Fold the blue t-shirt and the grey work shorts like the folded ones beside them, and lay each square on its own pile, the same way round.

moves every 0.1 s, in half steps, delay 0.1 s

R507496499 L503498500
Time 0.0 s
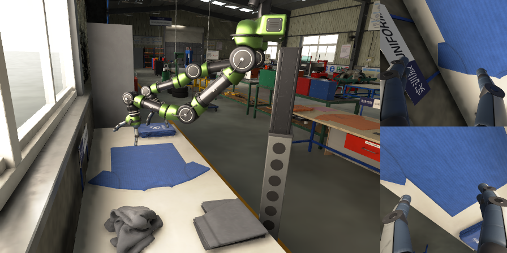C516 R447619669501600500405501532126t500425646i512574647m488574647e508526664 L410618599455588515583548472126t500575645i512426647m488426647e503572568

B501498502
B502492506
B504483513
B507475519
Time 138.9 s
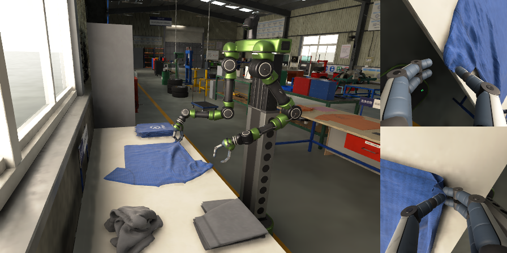C516 R479675749500600500579500561000t500495641i512507644m488507644e578613756 L553669645445582483419454537046t500532645i512469646m488469646e671588664

L491530502
L488534502
L487536503
L484536503
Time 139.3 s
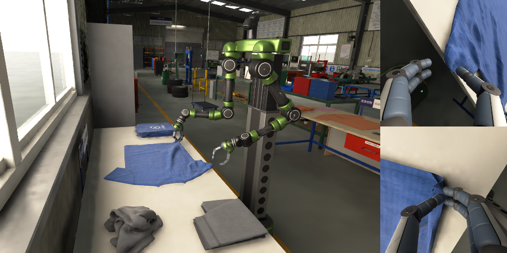C516 R478675749500600500579500561000t500495641i512507644m488507644e578613756 L551674646445582483419454537047t500533645i512469646m488468646e668591661

L483534504
L481532505
L481530505
L480526504
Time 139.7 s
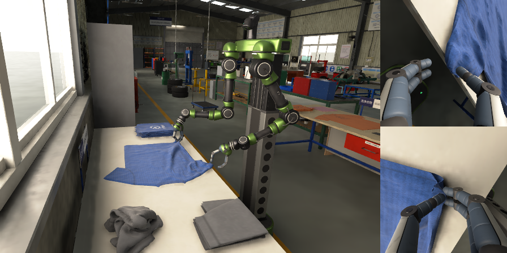C516 R478675749500600500579500561000t500495641i512507644m488507644e578613756 L548678646445582483419454537047t500533645i512469646m488468646e665594657

L484520503
R501500502 L486514501
hold
hold
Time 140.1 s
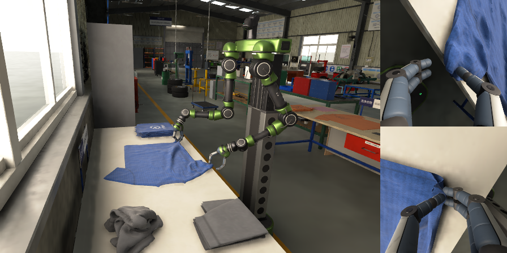C516 R478675749500600500579500561000t500495641i512507644m488507644e578613756 L545682647445582483419454537047t500533645i512469646m488468646e662597654

L498500501
hold
hold
hold
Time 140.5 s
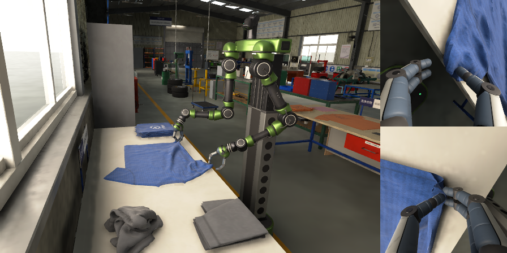C516 R479676750500600500579500561000t500495641i512507644m488507644e578613756 L545682647445582483419454537047t500533645i512469646m488468646e662597654

L498498501t500497500i500502500m500503500
L495496504t500494499i500505499m500505499
L494496505t500498500i500503500m500503500
L494496505t500496500i500504500m500504500
L493496504t500497501i500504501m500504501
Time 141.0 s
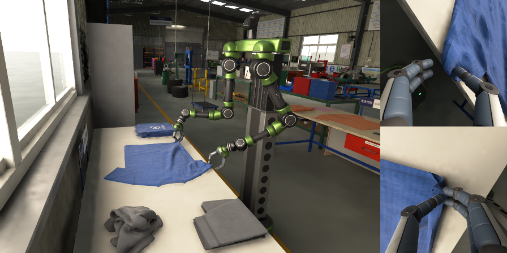C516 R479676750500600500579500561000t500495641i512507644m488507644e578613756 L544682647445582483419454537039t500529645i512472646m488472646e661597652

L493494504t500496501
L493494504t500496500i500504500m500504500
L494494505t500495500i500505500m500505500
L494496505t500495500i500505500m500505500
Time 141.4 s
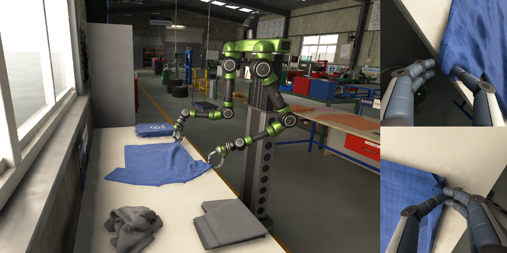C516 R478676750500600500579500561000t500495641i512507644m488507644e578613756 L543681648445582483419454537029t500524645i512477647m488477647e661597651

L494496505t500495500i500505500m500505500
L493496504t500495500i500505500m500505500
L493496504t500495500i500505500m500505500
L493496504t500495500i500505500m500505500
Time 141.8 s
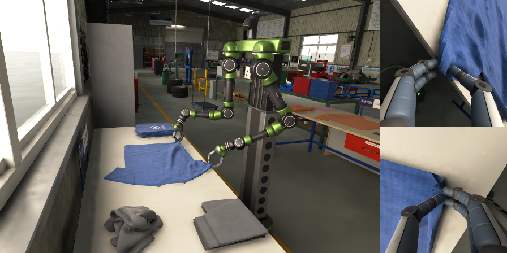C516 R479676750500600500579500561000t500495641i512507644m488507644e578613756 L542680648445582483419454537019t500518646i512482647m488482647e660598650

L494496505t500495500i500501500m500505500
Lt500495500m500505500
Lt500495500m500505500
L496498501t500495500m500505500
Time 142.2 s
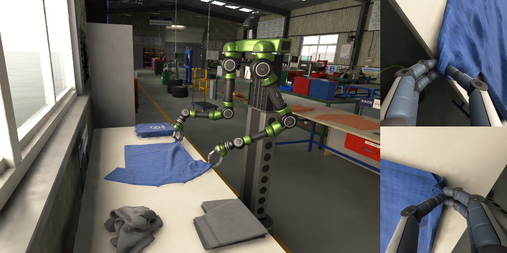C516 R479675750500600500579500561000t500495641i512507644m488507644e578613756 L541680649446582483419454537011t500512646i512480648m488488647e660598649

Lt500495500m500505500
Lt500495500m500505500
Lt500495500m500506500
Lt500494500i500503499m500506500
Lm500507499
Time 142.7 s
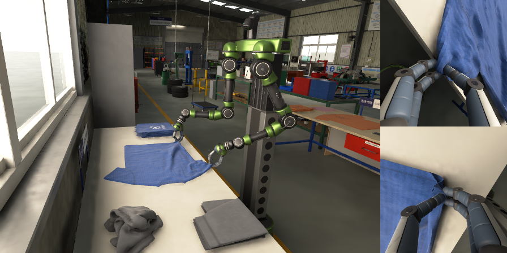C516 R479675750500600500579500561000t500495641i512507644m488507644e578613756 L541680649446582483419454537003t500506647i512480648m488493649e660598649

Lt500492496i500509497m500508496
Lt500491496m500509496
Li500510498
L498498501t500492496
R500500500
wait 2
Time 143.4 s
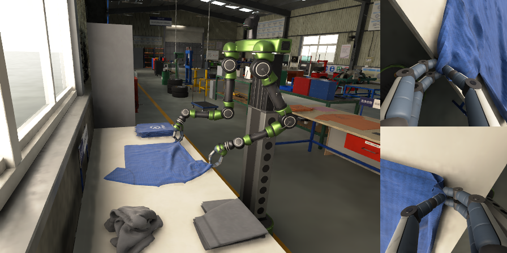C516 R479675749500600500579500561000t500495641i512507644m488507644e578613756 L541680649446582483419454537002t500505646i512481648m488492648e660598648

R498500501
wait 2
R500500500
hold
L496494501
L496488498
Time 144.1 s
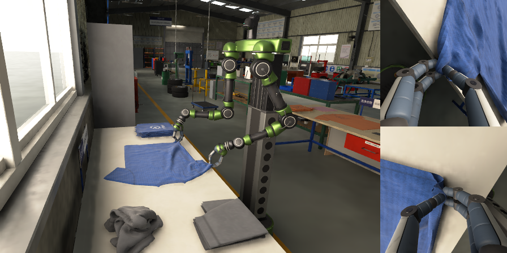C516 R478676750500600500579500561000t500495641i512507644m488507644e578613756 L541680649446582482419454537001t500505646i512481648m488492648e660598648

L496478498
L496470495t500492496i500506498e510494512
L501466494t500491496m500510496e514492517
L501462492t500490495i500503498m500511495e515490524
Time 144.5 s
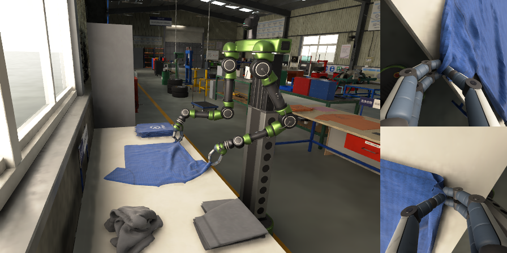C516 R478676750500600500579500561000t500495641i512507644m488507644e578613756 L540677649445582482419454537000t500505646i512487646m488492648e660598649

L502462490t500489495i500504498m500512495
L502466493
L501476494t500487494i500504499m500513495
L500484497t500487493i500505498m500514494
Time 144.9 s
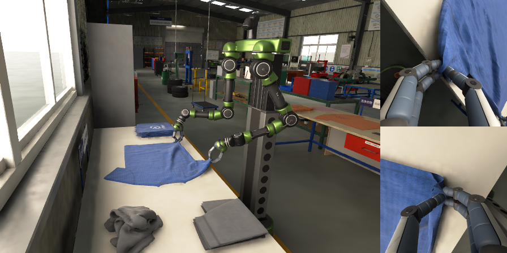C516 R478676750500600500579500561000t500495641i512507644m488507644e578613756 L540672647445582483419454537000t500505646i512489645m488493648e663596652

Lt500486493
Lt500485493i500506498m500515494
Lt500485492m500516493
Lt500484491i500507497
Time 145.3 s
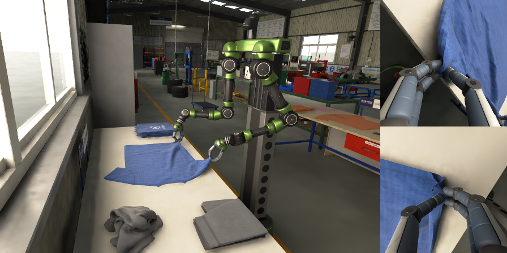C516 R478676750500600500579500561000t500495641i512507644m488507644e578613756 L540670647445582483419454537000t500505646i512489645m488492648e663596653

Lt500483491m500517492
L503498500
R500496500 L506498501i500507497
R500494500 L510494500
R500492500 L513492500
R502490499 L516490500
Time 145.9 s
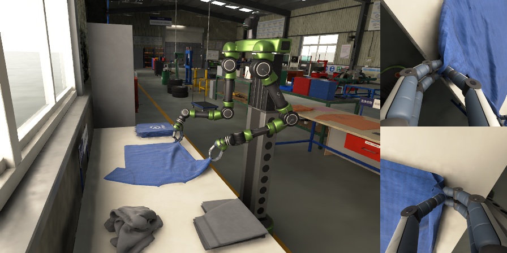C516 R478675749500600500579500561000t500495641i512507644m488507644e578613756 L541669647445582483419454537000t500504646i512489645m488492648e664595653

R500490500 L516490500
R500490500 L516490500
R500490500 L516490500
R499490498 L516490500
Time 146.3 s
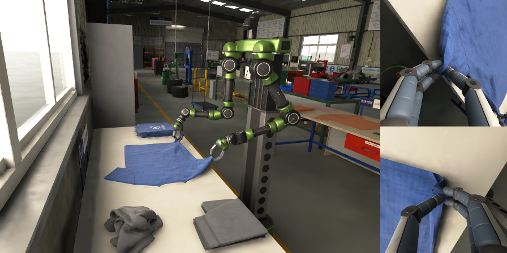C516 R478674749500600500579500561000t500495640i512507644m488507644e578613756 L543668647445582483419454537000t500504646i512489645m488492648e666594653

R499490498 L514490501
L511492501
hold
hold
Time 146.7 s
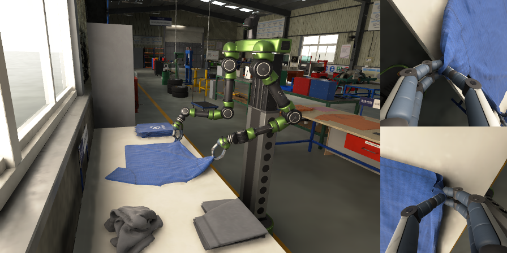C516 R478673749500600500579500561000t500495640i512507644m488507644e578613756 L545666647445582483419454537000t500504646i512489645m488492648e668592653

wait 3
R503498500
L500496500
R500496500 L496488501500502497500
R497494500 L490478498502500493500
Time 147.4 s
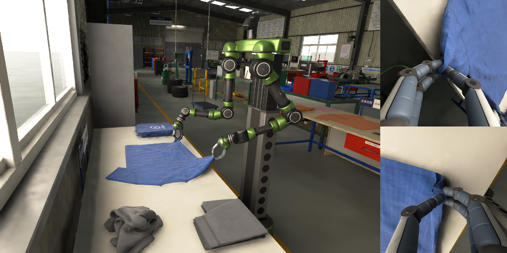C516 R478672749500600500579500561000t500495640i512507644m488507644e578613756 L545666647445582483419454537000t500504646i512489645m488492648e668592654

R496492498 L486470496504498489500
R496492498 L484466493504496486500
R494492499 L482464491504496483500
R493490498 L478462489504496483500
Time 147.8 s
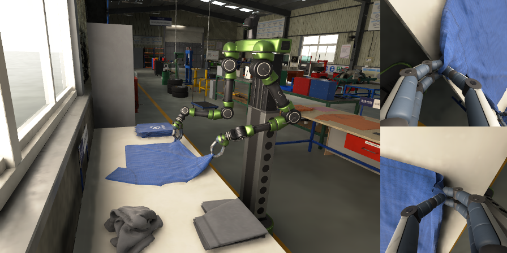C516 R477671749500600500579500561000t500495640i512507644m488507644e577613756 L543661647451586484416459536000t500504646i512489645m488492648e667593656

R493490498 L475460489504496483500
R493490498 L471458487506496482500
R492490496 L467458488506496482500
R490490498 L464456488508496481500
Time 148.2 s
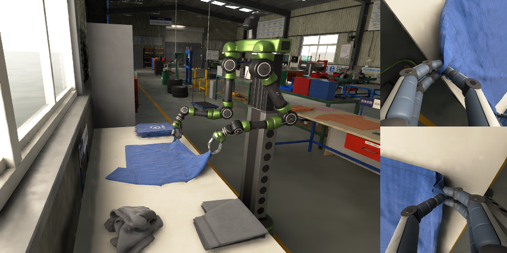C516 R476670749500600500579500561000t500495640i512507644m488507644e576613756 L539656645458590486413465534000t500504646i512489645m488492648e663596657

R489490496 L461456488508496481500
R489490496 L457458486506496479500
R489490496 L455460483506496479500
R489490496 L450460484506496479500
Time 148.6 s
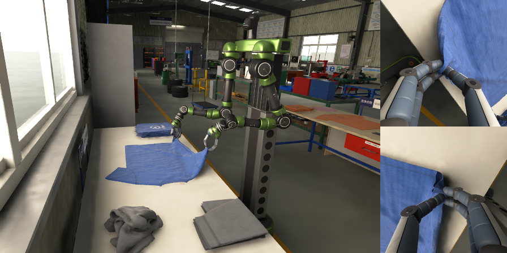C516 R474668748500600500579500561000t500495640i512507644m488507644e574613756 L532648643470595489408474530000t500504646i512489645m488492648e650603658

R489492496 L449462482506496479500
R489492496 L448466484506496479500
R489492496 L445468483508496478500
R487492497 L444470482508498478500
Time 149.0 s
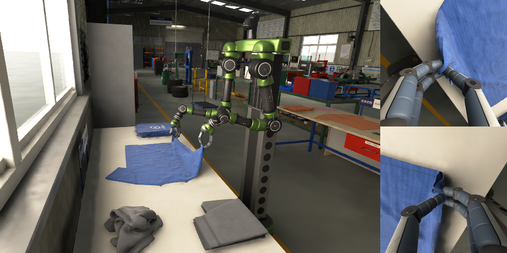C516 R472667747500600500579500561000t500495640i512507644m488507644e572613756 L524643640481598492405484527000t500504646i512489645m488492648e634610656

R487494497 L441472481509498480500
R487494497 L441476481508498481500
R489496496 L441480481508496481500
R489496496 L442482480506496479500
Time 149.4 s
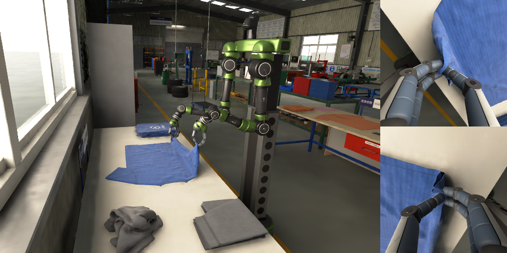C516 R470667747500600500579500561000t500495640i512507644m488507644e570613756 L514640638492600497404494526000t500504646i512489645m488492648e615613652

R488496495 L442484480506496479500
R488496495 L441488481506496482500
R489498496 L441492481506498482500
R489498496 L444494482506498482500
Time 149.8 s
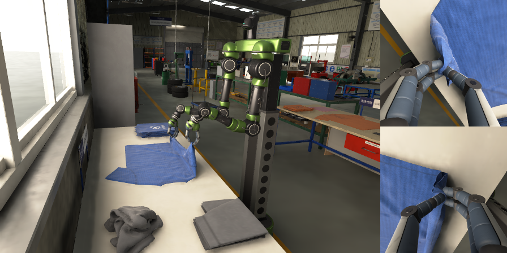C516 R467666746500600500579500561000t500495640i512507644m488507644e568613756 L505638634503600500403503524000t500504646i512489645m488492648e599613649

R490498498 L448496484507498484500
R490498498 L450498484506498485500
R490500498 L453502484506498485500
R492500496 L456504484504498486500
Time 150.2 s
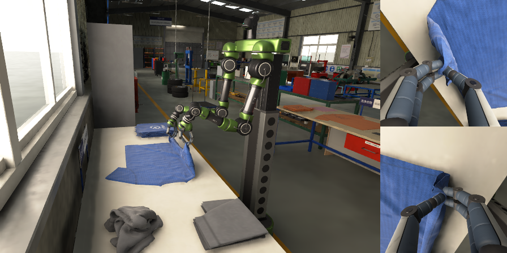C516 R466666746500600500579500561000t500495640i512507644m488507644e566613756 L497638632513599504403512523000t500504646i512489645m488492648e585610645

R492500496 L460504486504498486500
R495500497 L464504488504498489500
L476502493502498493500
L489500496
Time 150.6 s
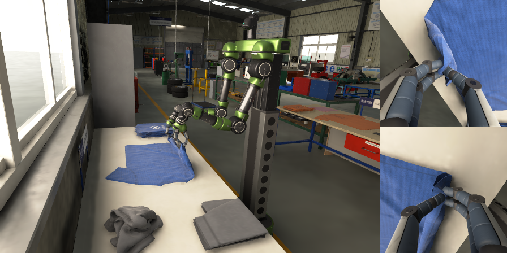C516 R464667745500600500579500561000t500495640i512507644m488507644e565613756 L491639630519598506404517522000t500504646i512489645m488492648e578608643

hold
hold
hold
hold
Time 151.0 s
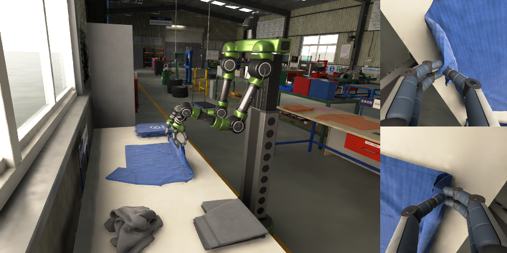C516 R464666745500600500579500561000t500495640i512507644m488507644e565613756 L490639630520598506404518522000t500504646i512489645m488492648e576607643

hold
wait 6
L503500500
R506498501 L507500499 B502499500
R511498501 L511498501 B504499500
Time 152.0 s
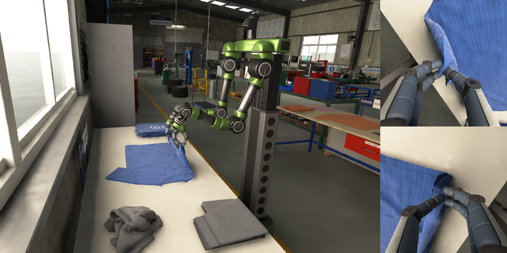C516 R464666745500600500579500561000t500495640i512507644m488507644e564613756 L490639630520598506404518522000t500504646i512489645m488492648e576607643

R514500501 L514498501 B506499500
R517500502 L518500503 B507499500
R523500502 L524500501 B509498500
R528498503 L530500501 B510498500
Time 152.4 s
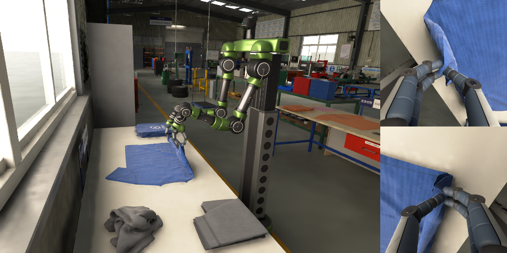C516 R463667745500600500579500561000t500495640i512507644m488507644e564613756 L489639630520598506404518522000t500504646i512489645m488492648e575608643

R531498503 L533498502 B511497500
R535500502 L537498504 B512497500
R538498502 L538498505 B514497500
R541500503 L539498504 B515497499
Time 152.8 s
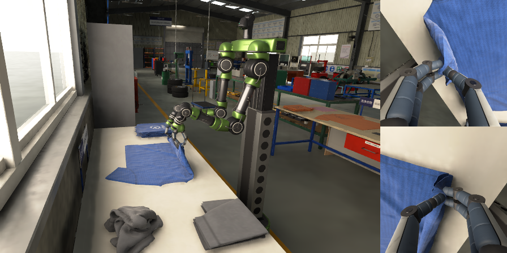C516 R463666745500600500579500561000t500495640i512507644m488507644e563613755 L489639630520598506404518522000t500504646i512489645m488492648e574609643

R542500504 L542500504 B515497499
R544500506 L544500503 B515497500
R545498504 L548500505 B516496500
R548498505 L548498505 B516496500
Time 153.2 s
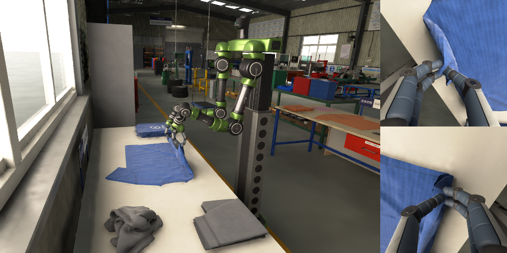C516 R463667745500600500579500561000t500495640i512507644m488507644e563613754 L489639630520598506404518522000t500504646i512489645m488492648e573611644

R545498504 L548498505 B516496500
R545500504 L547498503 B516497500
R544498503 L545498502 B516497500
R544500503 L544500503 B515497500
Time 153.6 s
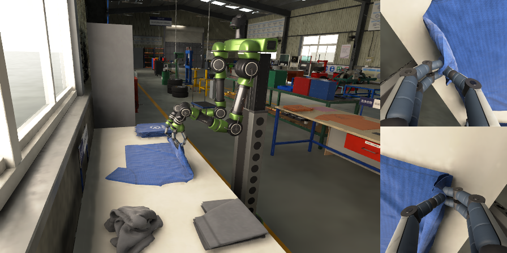C516 R463667745500600500579500561000t500495640i512507644m488507644e563612753 L489639630520598506404518522000t500504646i512489645m488492648e572612645

R544498503 L542500504 B514497500
R539498504 L541498505 B513497499
R538498505 L538498505 B512497499
R534500503 L534498503 B511497500
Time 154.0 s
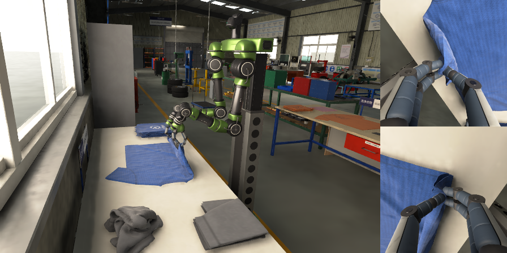C516 R463666745500600500579500561000t500495640i512507644m488507644e563612753 L489639630520598506404518522000t500504646i512489645m488492648e572613646

R531500503 L530498501 B509498500
R525498502 L527500501 B508498500
R523498502 L524500501 B506499500
R518498500 L520498502 B505499500
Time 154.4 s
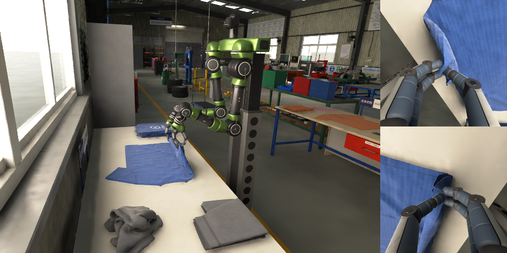C516 R463667745500600500579500561000t500495640i512507644m488507644e564611752 L489639630520598506404518522000t500504646i512489645m488492648e572613646

R513498500 L514498501 B503500500
hold
R506500501
hold
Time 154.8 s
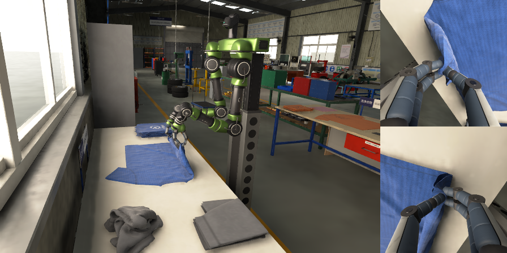C516 R464666745500600500579500561000t500495640i512507644m488507644e564610752 L490639630520598506404518522000t500504646i512489645m488492648e572613647

hold
hold
hold
R500500500 L493500498500500497500
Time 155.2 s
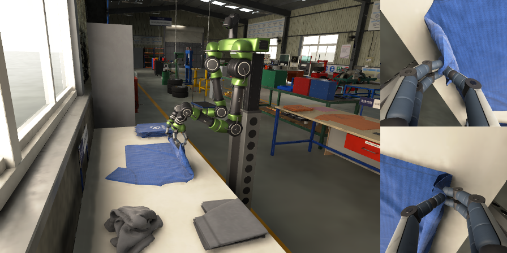C516 R464667745500600500579500561000t500495640i512507644m488507644e564610752 L490639630520598506404518522000t500504646i512489645m488492648e572613647

R499500498 L486502496501500494500
R496500498 L479506494502498493500
R494500499 L472508492502498490500
R493502498 L467510491503498487500
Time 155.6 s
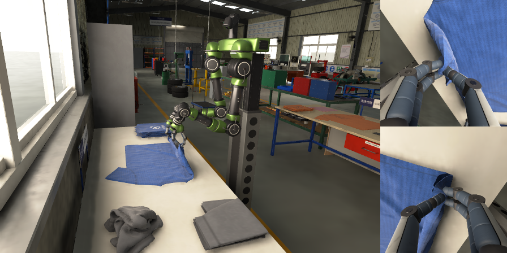C516 R464667745500600500579500561000t500495640i512507644m488507644e564611752 L487640629523597507405521522000t500504646i512489645m488492648e568613645

R493502498 L463512489504498486500
R492502496 L460514489504498486500
R490504498 L456516487503498485500
R490504498 L455520486504498483500
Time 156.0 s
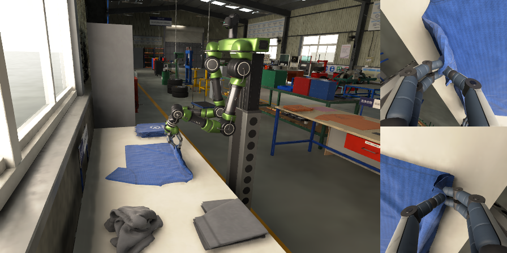C516 R462667744500600500579500561000t500495640i512507644m488507644e562611752 L481642627531595509407529521000t500504646i512489645m488492648e558612642

R490506498 L453522487503498482500
R490506498 L453526487503496482500
R490506498 L453530487503496482500
R490506498 L453532487505496481500
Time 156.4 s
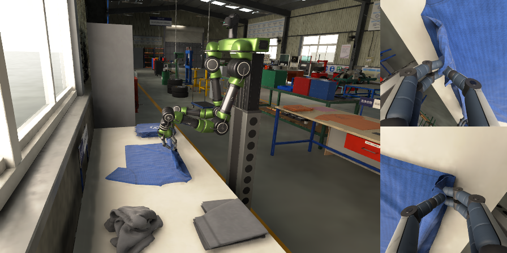C516 R460668744500600500579500561000t500495640i512507644m488507644e561611752 L474646625541591512410538520000t500504646i512489645m488492648e547608639

R490508498 L456534487505498481500
R490508498 L457536489506498482500t500481489i500510496m500519491
R490508498 L460540489504498483500t500478487i500512495m500522489
R493508498 L463540489504498483500m500521489
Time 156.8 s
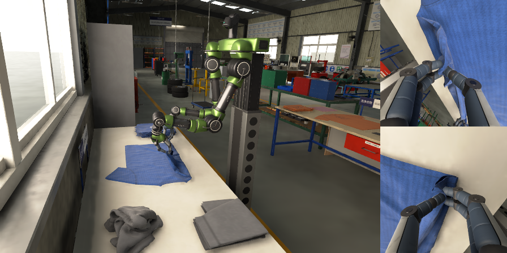C516 R458670743500600500579500561000t500495640i512507644m488507644e559612752 L466652623550585515414547521000t500504646i512489645m488492648e536604636

R493510498 L465542490503498482500m500522489
R493510498 L467540491503496482500t500476485i500514494m500524488
R493508498 L471540493504496483500t500473482i500517492m500526486
R493508498 L475538495503498485500t500471480i500519491m500529484
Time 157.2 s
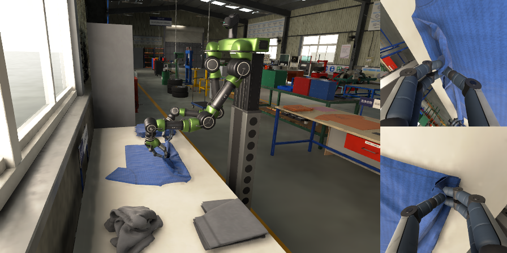C516 R457671743500600500579500561000t500495640i512507644m488507644e558612753 L462658622558580518419554520000t500504645i512490645m488493648e528599633

R496508498 L479538494504498486500t500470478i500520490m500530483
R497508500 L483534496503498487500
R497506500 L486532496503498487500t500470479
R497506500 L489528496502498490500
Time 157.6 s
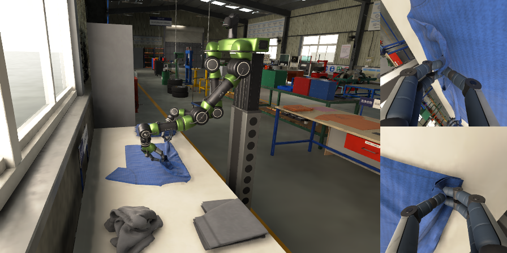C516 R456673743500600500579500561000t500495640i512507644m488507644e557612753 L458664621564574520423561521000t500503645i512490645m488493648e517591630

L492522499502498493500
R500504500 L497514500
L500506500500500497500t500474484i500516493m500525487
Lt500480488i500511495m500521490
